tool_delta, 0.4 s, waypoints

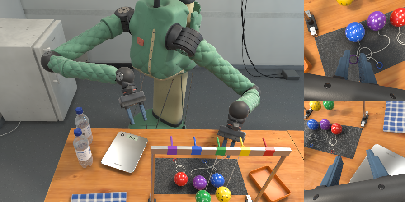R -50 749 744, 32 67 -67, -90 0 -43, 49. L 341 862 643, -28 73 -62, -83 13 54, 19. Camera 962, 1 65 76, 100 -1 0

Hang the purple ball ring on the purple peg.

R500500500 L622552433502509544497
